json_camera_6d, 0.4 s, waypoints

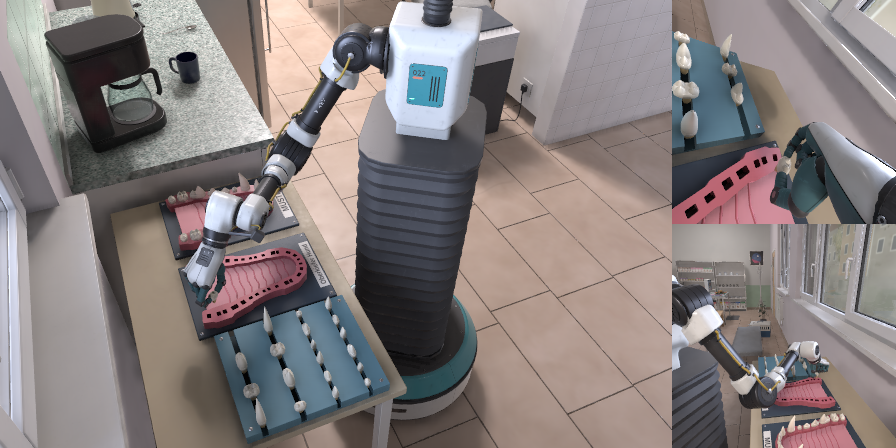R -294 177 1407, -2 74 67, -43 59 -68, 11, tips 17 28 106, 18 64 108, 6 45 65, -10 41 58, -22 41 52. Base. Camera 1145, 0 -72 -69
{"arm": {"position": [-0.294, 0.177, 1.407], "rotation": [0.901, 0.305, -0.309, -0.433, 0.594, -0.677], "gripper": 0.011, "thumb": [0.017, 0.028, 0.106], "index": [0.018, 0.064, 0.108], "middle": [0.006, 0.045, 0.065], "ring": [-0.010, 0.041, 0.058], "little": [-0.022, 0.041, 0.052]}, "base": [0.000, 0.000, 0.000]}

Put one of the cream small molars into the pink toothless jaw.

{"arm": {"position": [-0.332, 0.131, 1.454], "rotation": [0.992, -0.088, 0.089, 0.125, 0.660, -0.741], "gripper": 0.000, "thumb": [0.017, 0.030, 0.105], "index": [0.019, 0.060, 0.107], "middle": [0.006, 0.045, 0.065], "ring": [-0.011, 0.042, 0.058], "little": [-0.021, 0.041, 0.052]}, "base": [0.000, 0.000, 0.000]}
